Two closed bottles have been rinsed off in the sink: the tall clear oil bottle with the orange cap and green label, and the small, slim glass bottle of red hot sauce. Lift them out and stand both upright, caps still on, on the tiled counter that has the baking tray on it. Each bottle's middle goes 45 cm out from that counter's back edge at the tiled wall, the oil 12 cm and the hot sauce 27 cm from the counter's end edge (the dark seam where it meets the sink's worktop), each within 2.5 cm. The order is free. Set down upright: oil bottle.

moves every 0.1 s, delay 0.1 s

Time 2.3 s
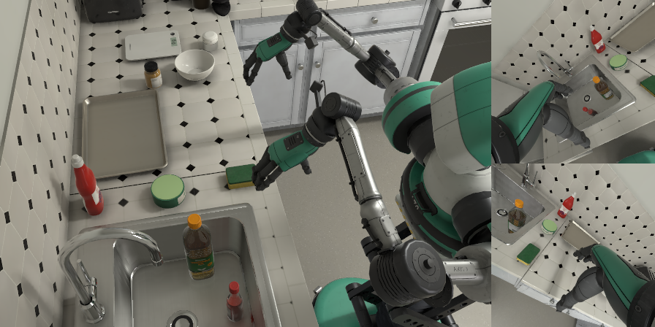C549 R517719522501600500402501483096t515488623i521606624m504606625r487607622l472604602e600726546 L521705424500600500599500517096t515512623i521394624m504394625r487393622l472396602e567680347

hold
R500501498499500500500t500506501i500494501m500494500r500494500l500496502 L502500498
R501503495498501500500t500511501i500489501m500488500r500488500l500491504 L504500495500499500500e504495495
R501507488496502500500t500511501i500488501m500488500r500488500l500492504 L507499488500498500500e508491490
R502512481494503500500t500512500i500488500m500488500r500488500 L512499482500497500500e513488483
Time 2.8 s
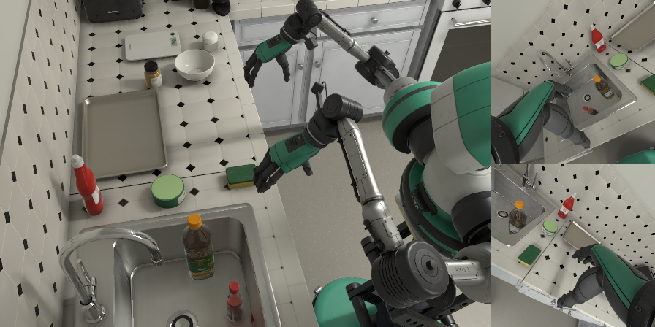C549 R517720520501600497401500484083t515498624i521595626m504596625r487596622l472597606e600727546 L522705421500600500598500518096t515512623i521394624m504394625r487393622l472396602e569678345

R503518474491503499500t500502500i500499500m500499500r500494500l500495502 L517499474500495500500e518486476
R503522467489504498500t500513501i500494501m500497500r500494500l501493503 L521499467500494499500e520490471
R503527461486506498500t500503500i500498500m500497500r500498500 L524499463500493499500e524490469
R504530456485507498500t500504500m500495500r500497500 L525500462500493499500e527491469
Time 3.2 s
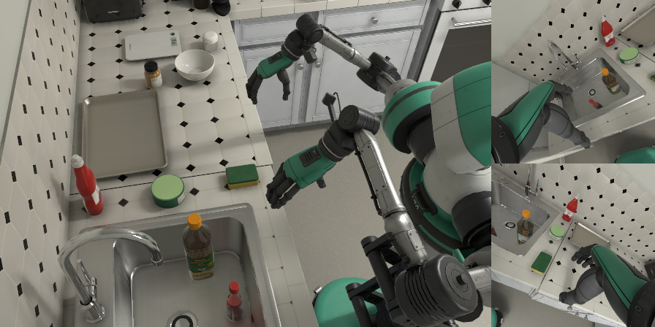C549 R518730506502598481400500491066t515508625i521588626m504591625r488588622l473591609e603734544 L530705408500600500596500527096t515512623i521394624m504394625r487393622l472396602e577674333

R504531455484506499500i500499499m500496500 L526499462500493500500e527496469
R504532454483506499500t500507500i500498500 L526500462500493500500e530496471
R503531454484507500500t501522498i500490500m500494499 L525500462499493499500e532496472
R502530454486507500500t500504500i500497500m500498500 L524499463499493499500e530501474
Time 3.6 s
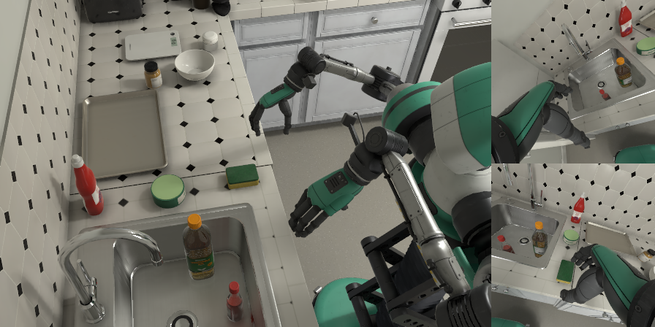C549 R519743485500591459400500501056t515514625i521585626m504586625r488587622l473589609e608743541 L541705392499600500593501536096t515512623i521394624m504394625r487393622l472396602e590672320

R500528453488506500500t500493500i500502500m500501500 L522499467500494499500e525507477
R496526451490506501500m500502501 L518500472500495499500e521508481
R492521454494506501500i500503500m500501500 L512499480499496499500
R490516459497505500500 L507500489
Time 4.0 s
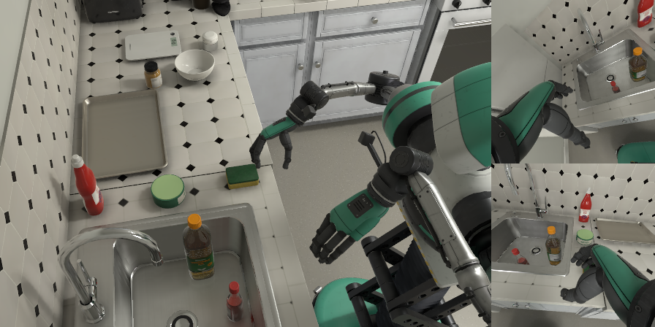C549 R518754464495585447400500509063t515508625i521586626m504586626r488587622l473589609e605742541 L548705380500600500590500544096t515512623i521394624m504394625r487393622l472396602e599674311

R489513463499505500500 L504500494500499500500
R489511469501505501500 L502500497500499500500
R489508474502505501500e468510486
R488506475502504500500e471536473
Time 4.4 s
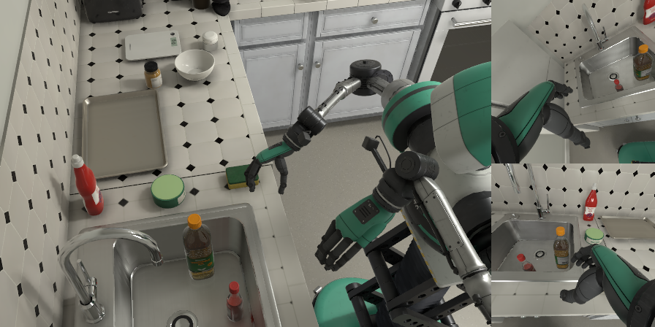C549 R513759450492585447401500516063t515508625i521586626m504586625r488587622l473589609e590737540 L550705378500600500589500545096t515512623i521394624m504394625r487393622l472396602e600675310

R488507472502503500500e471540467
R486509464503504500500e466537458
R482511453504505500500
R480512447504506500500
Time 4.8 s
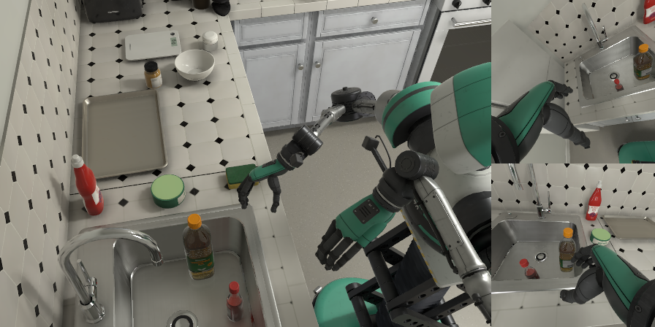C549 R507763435490587451402500521063t515508625i521586626m504586625r488587622l473589609e575754522 L550705378500600500589500545096t515512623i521394624m504394625r487393622l472396602e600675310

R481513446504506499500
R482512449504506499500
R483511453504505500500
R485510460503505500500
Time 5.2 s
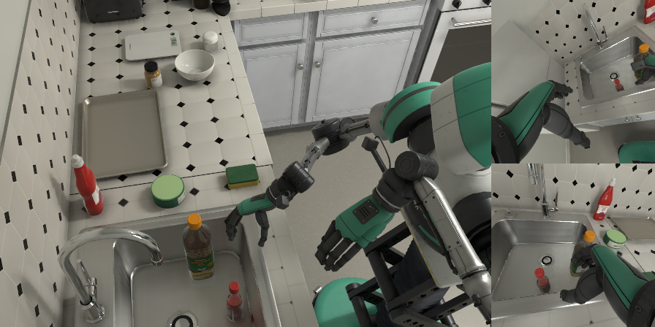C549 R499768413487590457404500529063t515508625i521586626m504586625r488587622l473589609e562760498 L549705378500600500589500545096t515512623i521394624m504394625r487393622l472396602e600675310

R487508468502504500500
R490506477501503500500e491496477
R494504485501502500500
R497502493
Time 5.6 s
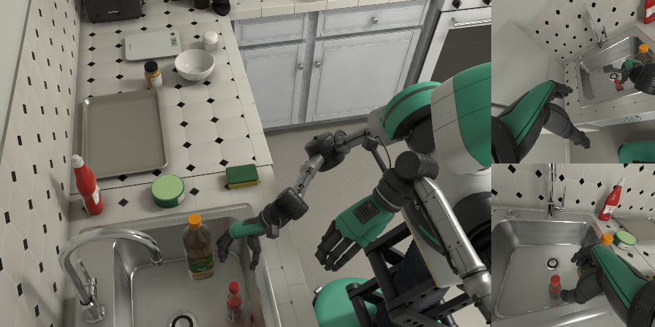C549 R494771402486591460406500533063t515508625i521586626m504586625r488587622l473589609e558759486 L549705378500600500589500545096t515512623i521394624m504394625r487393622l472396602e600675310

hold
hold
hold
hold
R499503499t500504500i500496500m500495500r500495500l500497500
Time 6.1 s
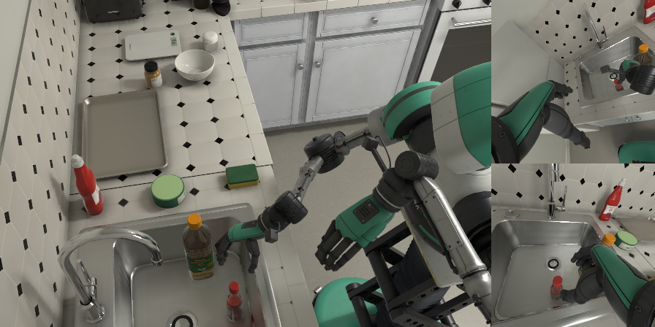C549 R494771402486591460406500533063t515508625i521586626m504586625r488587622l473589609e557759485 L550705378500600500589500545096t515512623i521394624m504394625r487393622l472396602e600675310

R499506498t500510500i500490500r500490500l500491500
R499512495t500504500m500495500r500495500l499491500
R499517493t500504500i500495500m500495500r500495500l499497500
R498522490t500503500i500498500m500495500l499498500
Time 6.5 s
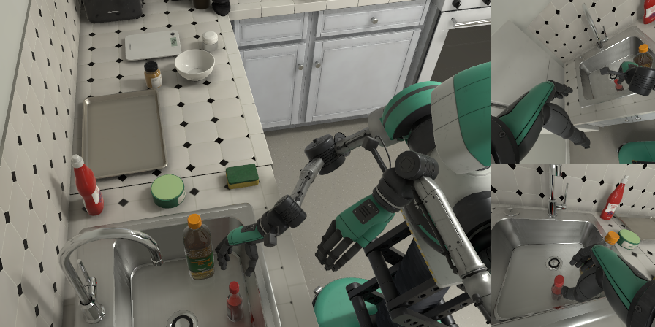C549 R494776400486591460406500533050t515514625i521577626m504580625r488579622l472580609e558760484 L550705378500600500589500545096t515512623i521394624m504394625r487393622l472396602e600675310

R497525489i500498500m500499500l500499500
R498523490t500501500i500499500m500498500l500499500
R498519492t500502500i500499500l500499500
R499514494t500501500i500501500
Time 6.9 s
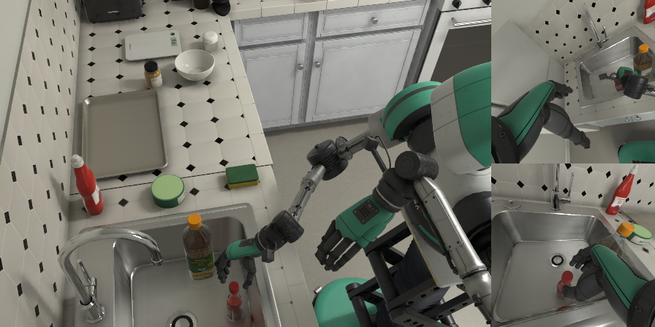C549 R492785396486591461406500533045t515517625i521576626m504577625r488577622l472579610e560762481 L550705378500600500589500545096t515512623i521394624m504394625r487393622l472396602e600675310

R500509496
R500504499
hold
hold
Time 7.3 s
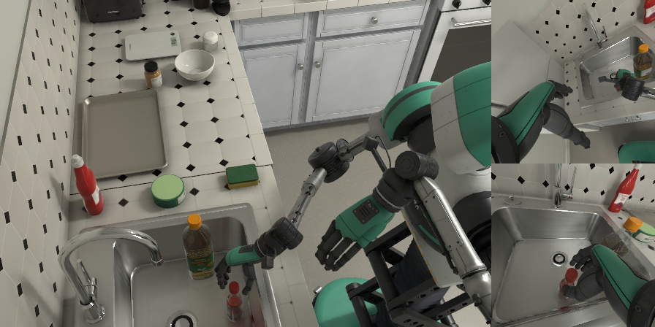C549 R492788395486591460406500533044t515517625i521577626m504576625r488577622l472579609e561763480 L550705378500600500589500545096t515512623i521394624m504394625r487393622l472396602e600675310

Rt500505500i500494500m500495500r500495500l500496500
hold
Rt500505500i500494500m500495500r500495500l500496500
Rt500505500i500494500m500495500r500495500l500496500
Rt500505500i500494500m500495500r500495500l500496500
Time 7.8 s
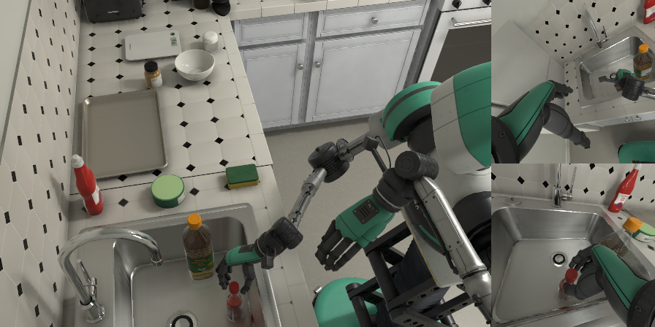C549 R492788395486591460406500533032t515523625i521569626m504570625r488571622l472574610e561763480 L550705378500600500589500545096t515512623i521394624m504394625r487393622l472396602e600675310

Rt500505500i500494500m500495500r500495500l500495500
Rt500505500i500494500m500495500r500495500l500495500
Rt500506500i500493500m500495500r500495500l500495500
Rt499501499i500499499m500495500r500495500l500494500
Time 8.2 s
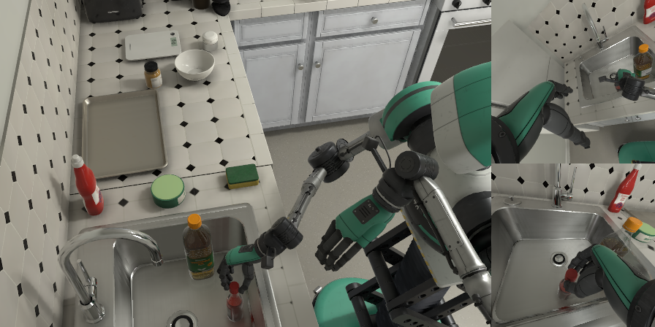C549 R492788395486591460406500533023t516527625i521564626m504565626r488565622l472568610e561763480 L550705378500600500589500545096t515512623i521394624m504394625r487393622l472396602e600675310

Rt500505498i500496498m500500499r500493500l500492500
Rt500512497i500494498m500499499
Rt501517496i500491498m500498499
Rt501516496m500496499
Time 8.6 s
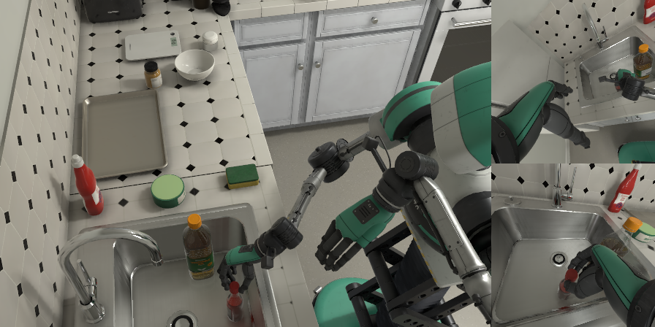C549 R492788395486591460406500533021t515528624i522564626m504565625r488558622l472560610e561763480 L550705378500600500589500545096t515512623i521394624m504394625r487393622l472396602e600675310

Ri499489497m500495498r500499500
hold
Rt502514496
hold
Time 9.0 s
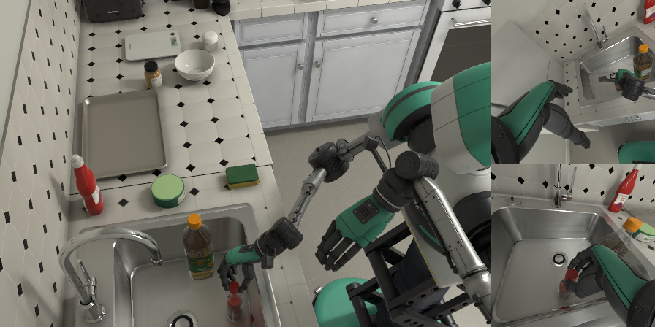C549 R492788395486591460406500533020t515529624i521563626m504565625r488557622l472560610e561763480 L550705378500600500589500545096t515512623i521394624m504394625r487393622l472396602e600675310

R500498500
R500496501
R500490502500501500500
R499483505e494494503
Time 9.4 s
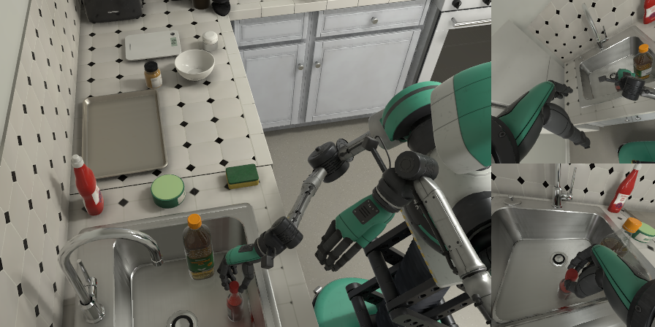C549 R492786395486591461406500534020t515529624i521563626m504565625r488557622l472560610e560762480 L549705378500600500589500545096t515512623i521394624m504394625r487393622l472396602e600675310

R499475508
R499467512500501500500
R498460515
R497454518500502500500
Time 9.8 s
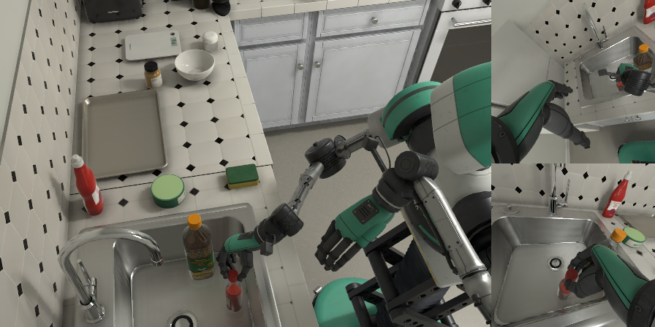C549 R491774400485591461406500535020t515529624i521563626m504565625r488557622l472560610e557759483 L549705378500600500589500545096t515512623i521394624m504394625r487393622l472396602e600675310

R497450520500502500500e487484506
R497448521500502500500e486482506
R496448522500502500500e486481505
R496449523500502500500e487480503
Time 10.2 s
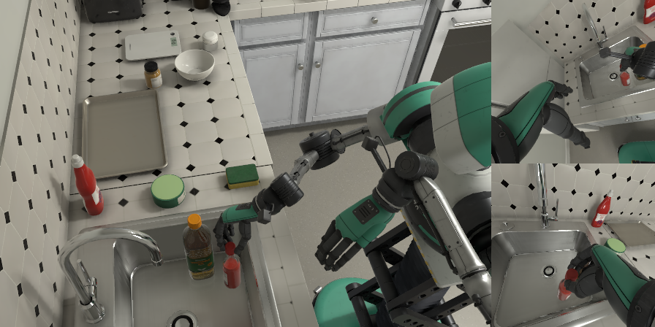C549 R490752409483590461408500538020t515529624i521563626m504565625r488557622l472560610e552752485 L549705378500600500589500545096t515512623i521394624m504394625r487393622l472396602e600675310

R496452525500503499500e488480504
R496456528500503500500
R495463532500503500500t503515496
R494471537500503500500
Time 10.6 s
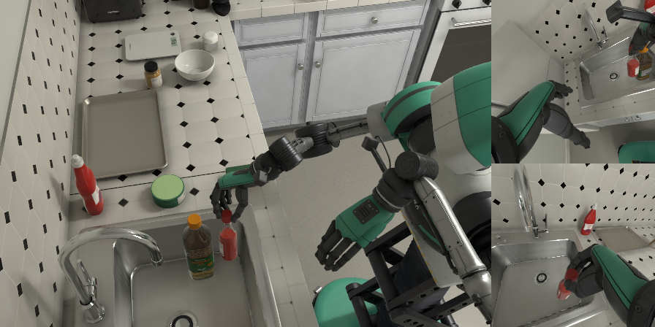C549 R488734420482590461409500542020t515529624i521563626m504565625r488557622l472560610e548745488 L549705378500600500589500545096t515512623i521394624m504394625r487393622l472396602e600675310

R493479542500504500500
R492486547500505500500
R491492550500505500500
R491497553501505500500e511499532
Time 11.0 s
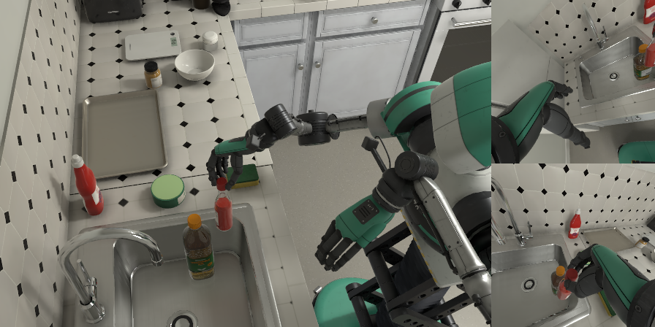C549 R484728440480590462412500548020t515529624i521563626m504565625r488557622l472560610e550743498 L549705378500600500589500545096t515512623i521394624m504394625r487393622l472396602e600675310

R491499554501506500500e513499533
R491499555500506500500e514499531
R490499555500506500500e515499529
R490499555500506500500
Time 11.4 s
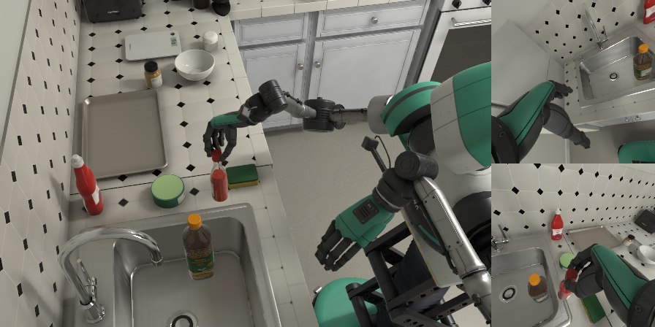C549 R480728463477591465417500555020t515529625i521563626m504565625r488557622l472560610e556743511 L549705378500600500589500545096t515512623i521394624m504394625r487393622l472396602e600675310

R491499555500506500500
R491499554500505500500
R491499554501505500500
R491500554501506500500
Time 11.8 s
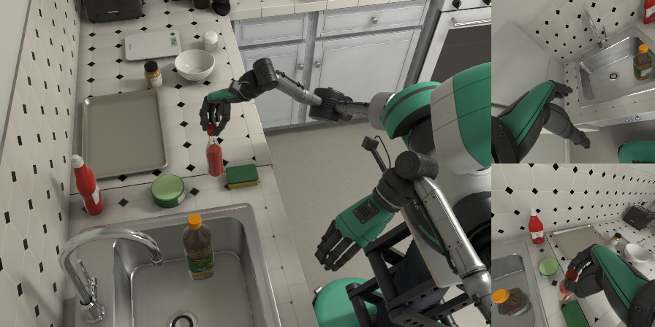C549 R476728487474591466421500561020t515529625i521563626m504565625r488557622l472560610e563742521 L549705378500600500589500545096t515512623i521394624m504394625r487393622l472396602e600675310

R490501554500506500500
R490502554500506500500
R491503554500506501500e513494515
R491505554501506501500e512493514
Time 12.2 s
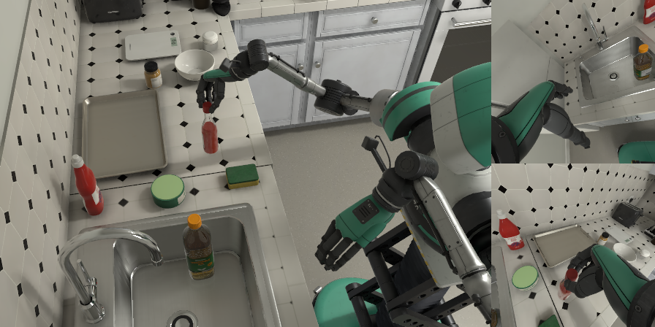C549 R472730510472591469426500568020t515529625i521563626m504565625r488557622l472560610e568740527 L549705378500600500589500545096t515512623i521394624m504394625r487393622l472396602e600675310

R491506554501506500500
R491508554500506500500
R491508553500506501500
R491508553500506501500
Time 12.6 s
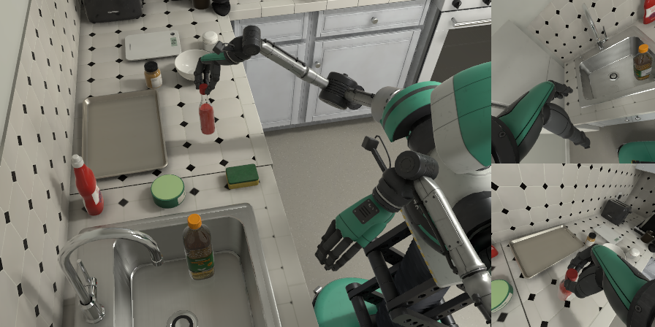C549 R468733533469591471432500573020t515529625i521563626m504565625r488557622l472560610e571737531 L549705378500600500589500545096t515512623i521394624m504394625r487393622l472396602e600675310

R491509550501505500500
R492509545501505500500
R493511538500505500500
R495512530500504501500
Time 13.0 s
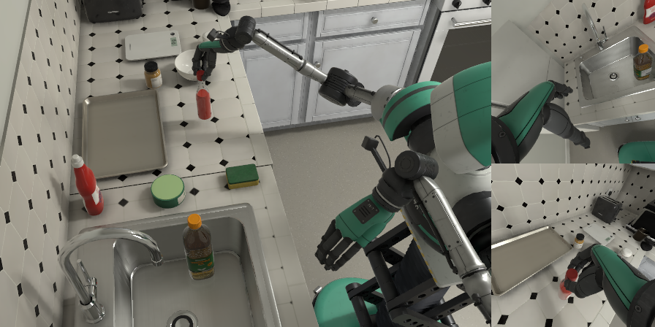C549 R465738553468591473437501578020t515529625i521563626m504565625r488557622l472560610e570734531 L549705378500600500589500545096t515512623i521394624m504394625r487393622l472396602e600675310

R496513521
R497512514501502500500
R498510507
R500509502
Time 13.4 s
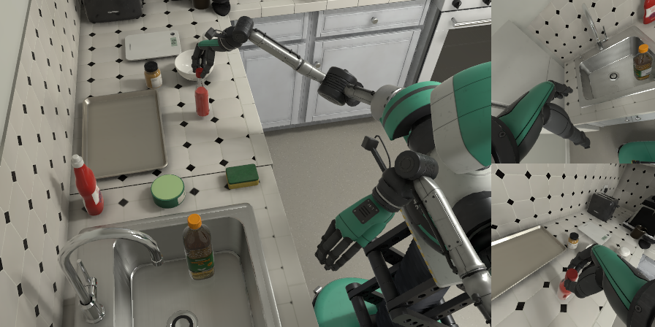C549 R464743560467591474439500580020t515529625i521563626m504564625r488557622l472560610e570734531 L549705378500600500589500545096t515512623i521394624m504394625r487393622l472396602e600675310

R501507500
R500504499
R500501499
hold
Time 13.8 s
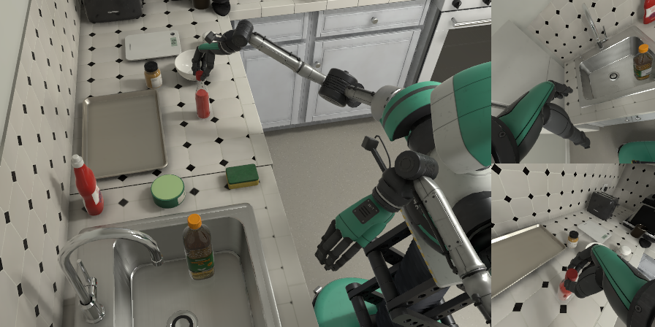C549 R464746560467591475440500580020t516529625i521563626m504564625r488557622l472560610e571735531 L550705378500600500589500545096t515512623i521394624m504394625r487393622l472396602e600675310

hold
hold
R500501500t501507498i499494498m500498499
Rt499500500i500499500m500499500
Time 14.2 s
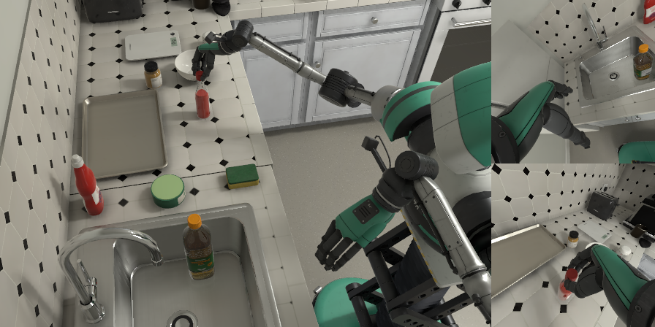C549 R464746560466591475440500580020t516528625i521564626m504564625r488557622l472560610e571735531 L550705378500600500589500545096t515512623i521394624m504394625r487393622l472396602e600675310

Rt500499500i500501500m500501500r500501500l500501500
Rt500499500i500502500m500502500r500502500l500502500
R500500500t500499500i500503500m500503500r500503500l500503500
Rt500498500i500503500m500503500r500504500l500504500
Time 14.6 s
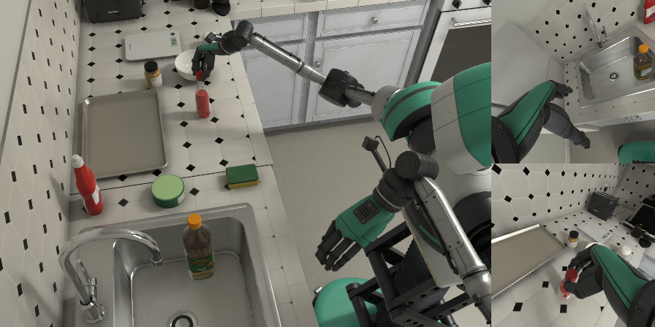C549 R464746560467591475440500580025t515526625i521566626m504566625r488559622l472562610e571735531 L550705378500600500589500545096t515512623i521394624m504394625r487393622l472396602e600675310

Rt500492499i500509499m500508500r500513500l500509500
Rt500490499i500511499m500511500r500518500l499517500
Rt500492500m500508500
Rl500509499
